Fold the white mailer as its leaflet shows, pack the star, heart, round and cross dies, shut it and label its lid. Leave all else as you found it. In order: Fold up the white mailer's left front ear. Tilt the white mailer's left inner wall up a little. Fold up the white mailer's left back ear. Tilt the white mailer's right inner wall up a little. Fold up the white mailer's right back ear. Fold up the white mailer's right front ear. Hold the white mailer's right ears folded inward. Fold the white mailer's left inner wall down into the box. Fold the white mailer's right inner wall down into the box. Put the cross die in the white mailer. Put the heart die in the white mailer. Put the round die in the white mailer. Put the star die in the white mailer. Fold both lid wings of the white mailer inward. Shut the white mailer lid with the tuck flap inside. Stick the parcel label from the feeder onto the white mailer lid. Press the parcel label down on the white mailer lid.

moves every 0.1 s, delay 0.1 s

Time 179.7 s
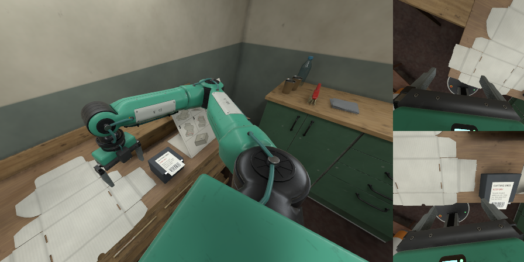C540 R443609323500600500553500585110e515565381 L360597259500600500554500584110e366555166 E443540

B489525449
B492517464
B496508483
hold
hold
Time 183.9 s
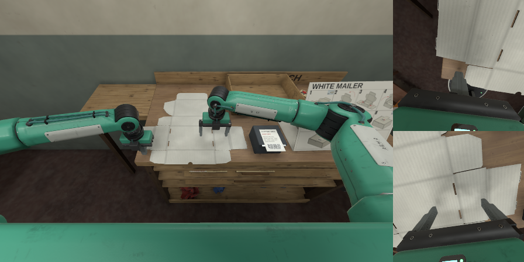C551 R521643360500600500600500500110e607580322 L445642334500600500600500500000e362572295 E500550

hold
R501498499 L501498500
hold
L501498499
R501499499
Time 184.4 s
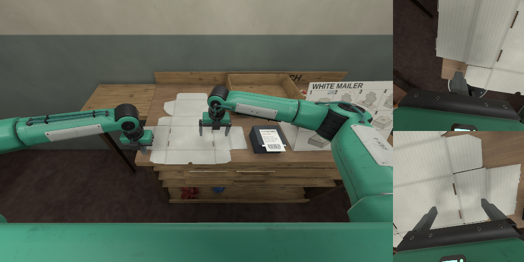C551 R521643360500600500600500500110e607580322 L445641335500600500600500500000e362572295 E500550

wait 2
R499508500500499500500
R497516501 L501500499
R497517500500499500500 L502508499
R499511499 L504515499
R501507499 L504515499
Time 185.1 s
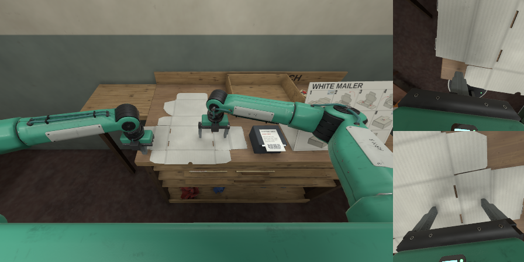C551 R520647361500600500600500501109e605582322 L446643335500600500600500500000e362573295 E500550

L504511499
L506505500
L509500500
L509493500e505496507
L507485500
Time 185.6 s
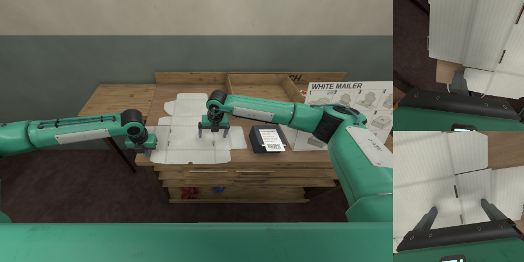C550 R521648361500600500600500501109e606582323 L448647335500600500600500500000e365575298 E500550

L510477500500500499500
L514476500
R500507498 L519477501
L524481501
L528487501
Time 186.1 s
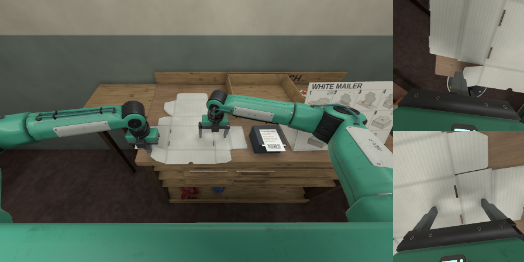C550 R521648361500600500600500501109e606583323 L452637335499600500600501500000e367571302 E500550

L533495501
L537501500e526504523
L539502499e530505524
L537510499e531508522
L533519499
